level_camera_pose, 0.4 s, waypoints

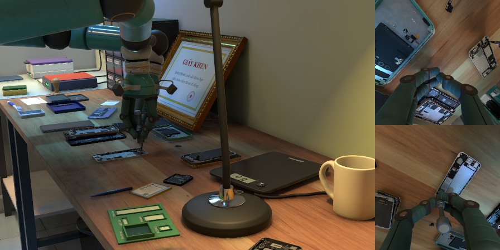R -122 327 1227, 1 100 0, -84 1 55, 4, tips 0 -10 145, 12 10 146, -12 13 146. L -137 353 1381, -20 95 -23, -34 -29 -90, 0, tips 0 6 145, 12 -4 146, -12 -3 146. Base. Camera 391, -1 25 97, 100 2 0
R469582557501600500416501555004t500500500i500500500m500500500 L466588595480595477466471410000t500500500i500500500m500500500 B500500500

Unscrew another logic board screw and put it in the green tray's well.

R469583557501600500417501555000t500521488i500489495m500479490 L466588595480595476467471410000t500498499i500502499m500502500 B499500500
